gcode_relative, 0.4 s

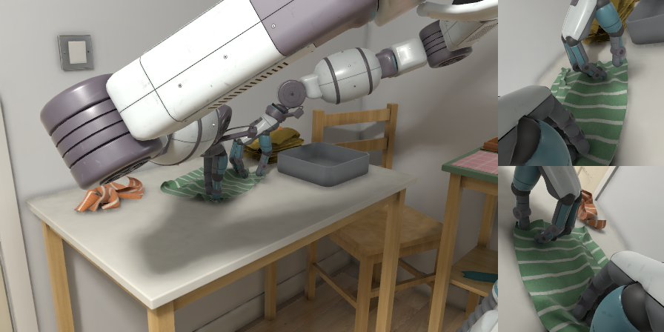R 683 -227 20, 0 0 -100, 66 75 0, 22, tips 21 38 153, 30 80 154, 6 80 154. L 649 -36 20, 1 -1 -100, -75 66 -1, 19, tips 21 -39 152, 30 -78 154, 6 -79 154. Camera -117 753 439, 61 -73 -30, -77 -64 0

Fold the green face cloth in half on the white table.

T1 G91 G1 X0.5 Y-0.1 Z0.5 A0.0 B0.0 C0.0 S1.4
T1 M100 (thumb) -0.5 5.6 -1.5
T1 M100 (index) 0.2 -4.2 -0.9
T1 M100 (middle) 0.0 -2.2 -0.9
T2 G91 G1 X0.0 Y0.3 Z0.7 A0.0 B0.0 C0.0 S0.0
T2 M100 (thumb) 0.4 -6.4 -1.7
T2 M100 (index) 0.0 4.0 -1.0
T2 M100 (middle) 0.0 3.3 -0.8
